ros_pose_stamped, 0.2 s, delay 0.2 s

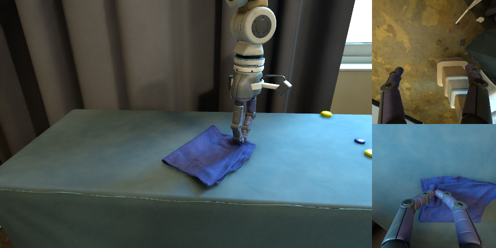R 208 -678 35, -1 3 -100, -26 97 4, 0, tips 0 -6 147, 0 8 148. L 559 279 223, 0 0 -100, 0 -100 0, 126, tips 0 75 146, 0 -74 147. Camera -123 -257 320, 71 -56 -44, -63 -78 -3
right_pose: {position: {x: 0.2082, y: -0.6784, z: 0.0349}, orientation: {x: 0.131, y: -0.991, z: -0.017, w: 0.004}}
right_gripper: {position: 0.0000}
right_thumb: {thumb_x: 0.0000, thumb_y: -0.0056, thumb_z: 0.1469}
right_index: {index_x: 0.0000, index_y: 0.0084, index_z: 0.1483}
left_pose: {position: {x: 0.5589, y: 0.2790, z: 0.2232}, orientation: {x: -1.000, y: 0.000, z: 0.002, w: 0.001}}
left_gripper: {position: 0.1261}
left_thumb: {thumb_x: 0.0000, thumb_y: 0.0745, thumb_z: 0.1460}
left_index: {index_x: 0.0000, index_y: -0.0741, index_z: 0.1465}

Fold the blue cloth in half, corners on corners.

right_pose: {position: {x: 0.2095, y: -0.6925, z: 0.0326}, orientation: {x: 0.131, y: -0.991, z: -0.017, w: 0.004}}
right_thumb: {thumb_x: 0.0000, thumb_y: 0.0288, thumb_z: 0.1222}
right_index: {index_x: 0.0000, index_y: -0.0405, index_z: 0.1084}
left_pose: {position: {x: 0.5590, y: 0.2789, z: 0.2232}, orientation: {x: -1.000, y: 0.000, z: 0.001, w: 0.001}}
